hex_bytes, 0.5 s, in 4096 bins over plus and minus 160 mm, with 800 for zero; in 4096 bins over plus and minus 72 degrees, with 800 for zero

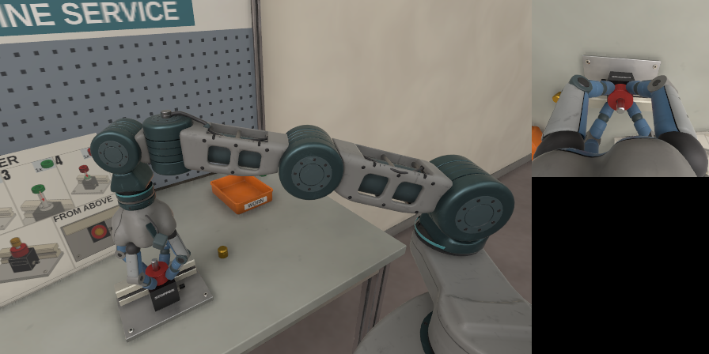R -227 430 440, 0 100 0, -99 0 15, 34, tips 0 -26 156, 26 0 157, 0 27 157, -27 0 157. Base. Camera 515, -2 47 88, 100 4 0

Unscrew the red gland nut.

7FD7FB7FD8018081B2E18800800800800800800800800800800800800800800800
